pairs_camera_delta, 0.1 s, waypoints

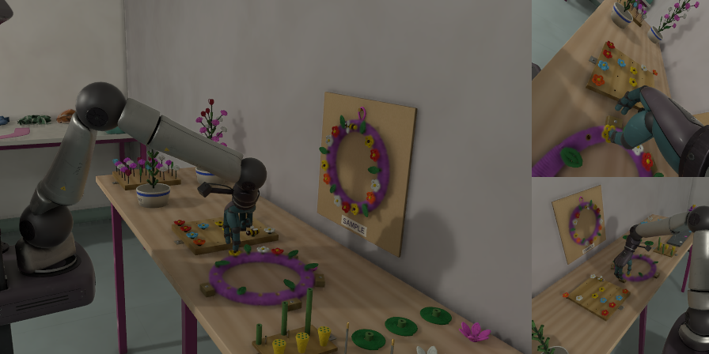R -84 169 1291, -2 97 24, -26 -24 94, 39, tips 15 19 124, 24 73 126, 6 73 125, -10 40 66, -21 40 59. Base. Camera 557, 3 -96 -26

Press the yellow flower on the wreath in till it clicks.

position x=-1 y=+1 z=-1 rotation rx=+1.7 ry=-0.4 rz=+1.0 grip=-16 thumb thumb_x=+0 thumb_y=+5 thumb_z=+1 index index_x=+0 index_y=+0 index_z=+0 middle middle_x=+0 middle_y=+0 middle_z=+0 ring ring_x=+0 ring_y=+0 ring_z=+0 little little_x=+0 little_y=+0 little_z=+0 | base forward=-1 left=+0 turn_left=+0.0
